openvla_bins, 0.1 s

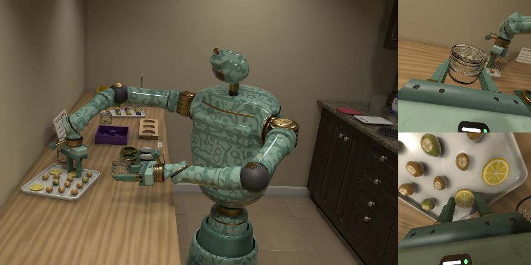R -509 163 1570, -10 94 33, -79 -27 55, 46. L -277 145 1365, -100 1 5, 4 -33 94, 63. Base. Camera 1596, 10 -94 -32

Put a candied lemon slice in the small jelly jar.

133 118 121 128 128 128 105 128 128 128 128 128 128 124 128 128 128
